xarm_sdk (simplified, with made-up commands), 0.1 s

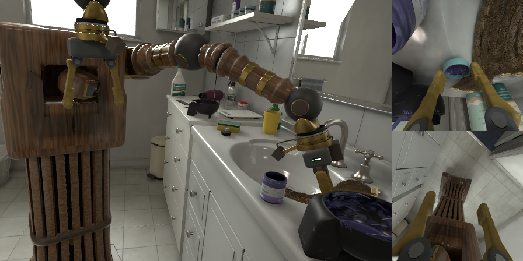R 366 8 181, 0 2 -100, 0 -100 -2, 88. L 705 397 26, 38 22 -90, -50 86 0, 53. Camera 922 -125 285, -78 56 -27, 56 82 9
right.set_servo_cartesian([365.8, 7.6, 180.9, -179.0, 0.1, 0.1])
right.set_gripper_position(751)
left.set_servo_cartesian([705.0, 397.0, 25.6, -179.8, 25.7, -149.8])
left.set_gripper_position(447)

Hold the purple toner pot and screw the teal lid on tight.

right.set_servo_cartesian([373.3, 13.5, 179.8, -169.4, 0.0, 0.1])
right.set_gripper_position(646)
left.set_servo_cartesian([691.8, 389.9, 53.9, -179.1, 24.8, -149.0])
left.set_gripper_position(391)
